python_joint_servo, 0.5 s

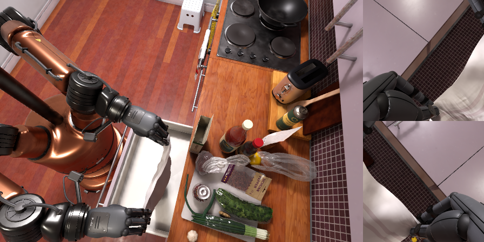R joints -48 35 -20 62 -129 -30 121, 545 201 1346, 37 54 -76, 43 62 65, 0, tips 13 34 106, 18 45 106, 3 41 107, -10 38 102. L joints 60 -36 45 111 -46 19 53, 423 319 1350, 53 37 -76, -63 -43 -64, 0, tips 15 -32 105, 14 -45 106, 5 -38 53, -9 -36 47. Torso joints 95. Camera 549 261 1833, -29 24 -93, 52 85 6
right.servo_j([-0.830, 0.619, -0.354, 1.086, -2.246, -0.531, 2.119])
right.gripper.move(0.000)
right.move_thumb(0.013, 0.034, 0.106)
right.move_index(0.018, 0.045, 0.106)
right.move_middle(0.003, 0.041, 0.107)
right.move_ring(-0.010, 0.038, 0.102)
left.servo_j([1.040, -0.624, 0.777, 1.943, -0.803, 0.331, 0.922])
left.gripper.move(0.000)
left.move_thumb(0.015, -0.032, 0.105)
left.move_index(0.014, -0.045, 0.106)
left.move_middle(0.005, -0.038, 0.053)
left.move_ring(-0.009, -0.036, 0.047)
torso.move(0.095)

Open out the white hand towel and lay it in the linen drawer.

right.servo_j([-0.796, 0.739, -0.349, 0.937, -2.221, -0.544, 2.134])
right.move_thumb(0.015, 0.057, 0.097)
right.move_index(0.016, 0.032, 0.101)
right.move_middle(0.004, 0.033, 0.102)
left.servo_j([1.222, -0.608, 0.848, 1.934, -0.841, 0.203, 0.988])
left.move_thumb(0.014, -0.051, 0.097)
left.move_index(0.017, -0.025, 0.097)
left.move_ring(-0.009, -0.035, 0.047)
